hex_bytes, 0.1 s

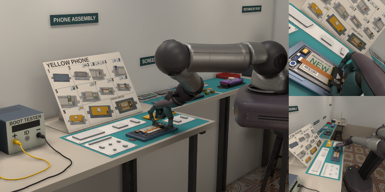R 57 508 1567, -14 99 9, -72 -16 68, 31, tips 15 16 109, 15 79 110, 6 45 65, -10 42 57, -22 41 52. Camera 525, 0 24 97, 100 0 0

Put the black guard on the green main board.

800800800800800800B84800800800800800800800800800800800800800800800
